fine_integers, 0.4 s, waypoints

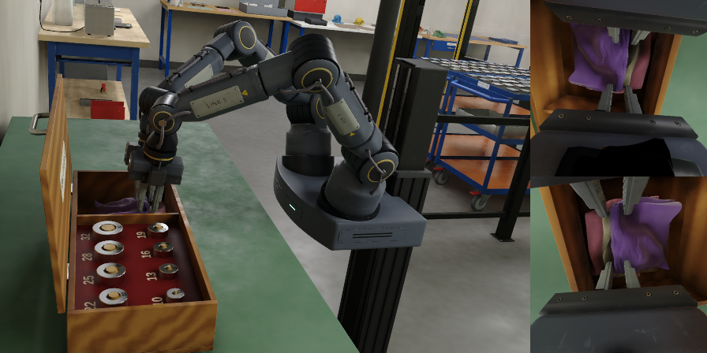R 576 85 61, 12 14 -98, 99 0 12, 21. L 577 177 79, 12 -14 -98, -99 0 -12, 21. Base. Camera 713 1295 616, -32 -88 -37, -95 29 12
57568,8467,6088,-21946,-22065,-2907,2052,57689,17657,7935,21920,-22090,2916,2114,0,0,0

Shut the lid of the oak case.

56755,8491,14240,-21629,-21580,-2042,2053,56813,17599,16316,21606,-21618,2002,2113,1,-2,0
